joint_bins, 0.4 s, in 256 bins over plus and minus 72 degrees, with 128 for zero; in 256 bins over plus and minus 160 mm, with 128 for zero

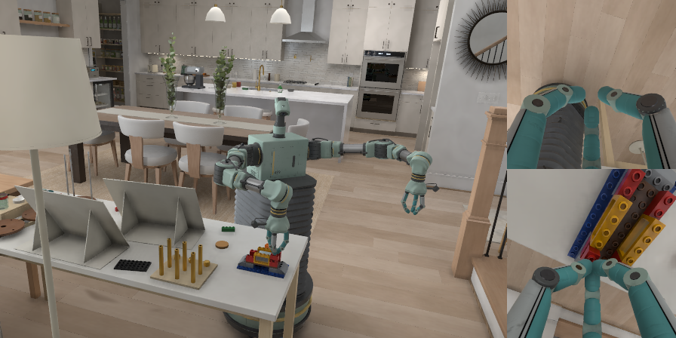R joints 95 41 -96 70 -120 107 40, 598 -323 97, 0 -1 -100, -71 70 -1, 0, tips 0 -7 147, 6 4 146, -6 5 146. L joints 102 47 -101 64 -118 112 -20, 585 414 149, 0 -1 -100, 100 1 0, 18, tips 0 17 146, 14 -8 147, -15 -8 146. Torso joints 206. Base. Camera 1748 -1029 833, -85 44 -29, 45 89 5

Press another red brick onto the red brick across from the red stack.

127 128 128 128 128 127 128 0 128 128 128 128 128 128 128 128 128 128 128 128 128 128 128 128 32 128 128 128 128 128 128 128 128 128 128 128 128 128
